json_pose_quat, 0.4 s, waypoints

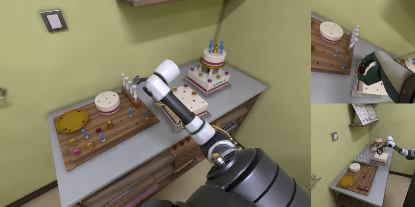R 467 -414 235, 0 0 -100, 89 -45 0, 19, tips 15 29 124, 24 64 125, 6 62 125, -10 43 56, -22 42 51. Base. Head -41 44. Camera 53 -59 717, 54 -47 -70, -66 -76 0
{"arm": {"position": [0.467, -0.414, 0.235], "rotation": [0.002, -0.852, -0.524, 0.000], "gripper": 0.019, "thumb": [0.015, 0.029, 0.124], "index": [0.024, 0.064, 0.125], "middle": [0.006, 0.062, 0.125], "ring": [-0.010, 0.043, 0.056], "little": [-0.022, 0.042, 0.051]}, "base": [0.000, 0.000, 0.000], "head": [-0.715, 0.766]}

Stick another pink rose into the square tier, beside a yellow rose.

{"arm": {"position": [0.433, -0.502, 0.222], "rotation": [0.000, -0.949, -0.315, 0.000], "gripper": 0.004, "thumb": [0.016, 0.044, 0.120], "index": [0.023, 0.056, 0.123], "middle": [0.005, 0.054, 0.122], "ring": [-0.010, 0.043, 0.055], "little": [-0.021, 0.042, 0.051]}, "head": [-0.714, 0.766]}
